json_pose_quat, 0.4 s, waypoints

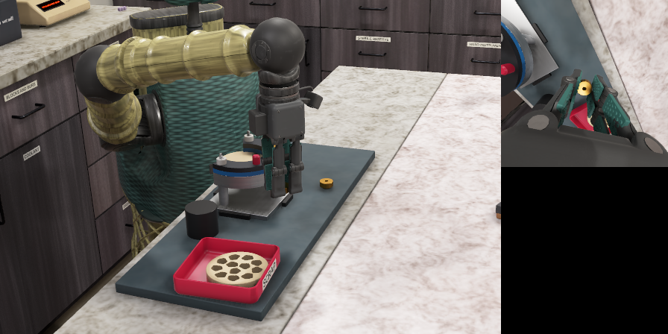R 920 -101 1142, 0 0 -100, 100 2 0, 21. Camera 2058 -535 1700, -87 29 -40, 34 94 -5
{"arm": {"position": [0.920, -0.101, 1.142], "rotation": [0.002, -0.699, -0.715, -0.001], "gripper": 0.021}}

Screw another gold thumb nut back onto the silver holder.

{"arm": {"position": [0.879, -0.118, 1.194], "rotation": [-0.001, -0.331, -0.944, 0.002], "gripper": 0.001}}
